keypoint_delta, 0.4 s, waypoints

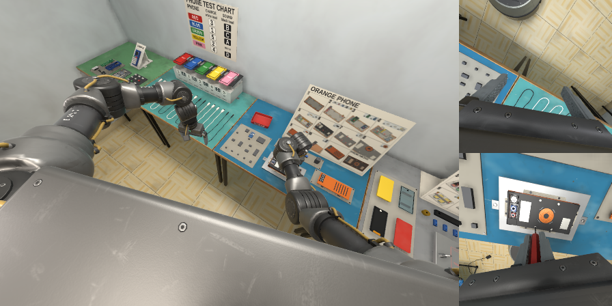R 292 748 369, 0 100 0, 98 0 -19, 16. L -179 672 480, 0 100 0, -97 0 26, 110. Base. Camera 841, 0 86 51, 100 0 0

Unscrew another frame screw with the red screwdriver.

R500503500515500497485500503 L500500500 B500500500
